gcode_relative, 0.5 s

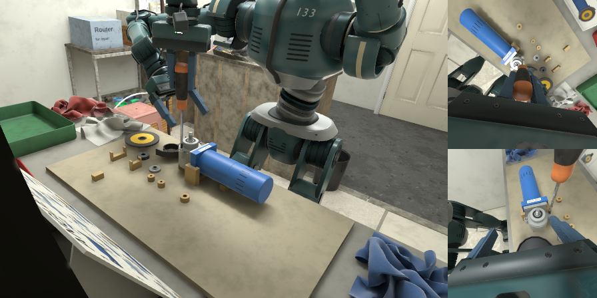R 347 -108 136, 0 77 -64, 100 1 0, 110. L 418 -60 246, 0 0 -100, 51 -86 0, 29. Base. Camera 875 406 438, -71 -52 -47, -62 78 7

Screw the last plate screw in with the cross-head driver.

T2 G91 G1 X0.0 Y-0.8 Z-3.2 A-0.3 B0.1 C-45.2 S0.0
